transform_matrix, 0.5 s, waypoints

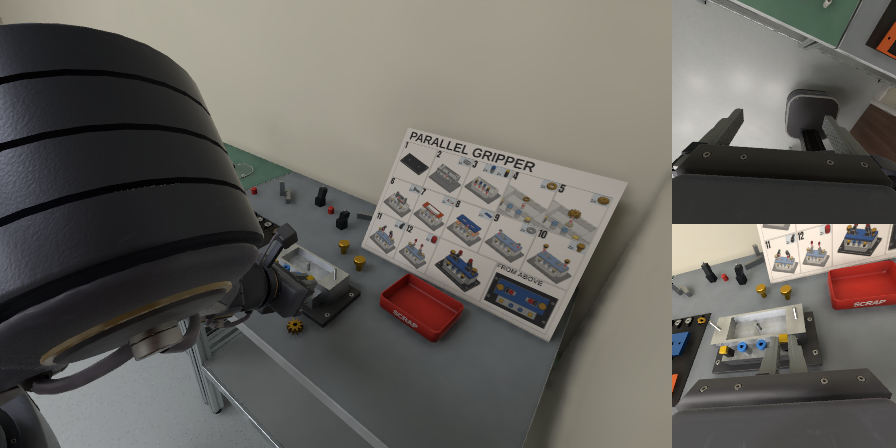R 502 -345 74, 81 -13 -57, -25 -96 -14, 11. L 434 296 230, 0 0 -100, 0 -100 0, 110. Base. Camera 93 -574 494, 78 33 -53, 41 -91 4
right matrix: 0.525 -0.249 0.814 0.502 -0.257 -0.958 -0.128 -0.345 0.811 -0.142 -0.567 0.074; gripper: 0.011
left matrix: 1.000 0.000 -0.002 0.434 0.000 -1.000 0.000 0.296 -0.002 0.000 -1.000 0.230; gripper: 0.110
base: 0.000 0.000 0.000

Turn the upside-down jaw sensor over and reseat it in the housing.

right matrix: 0.548 -0.251 0.798 0.500 -0.242 -0.961 -0.136 -0.346 0.801 -0.119 -0.587 0.071; gripper: 0.000
left matrix: 1.000 0.000 -0.003 0.434 0.000 -1.000 0.000 0.296 -0.003 0.000 -1.000 0.230
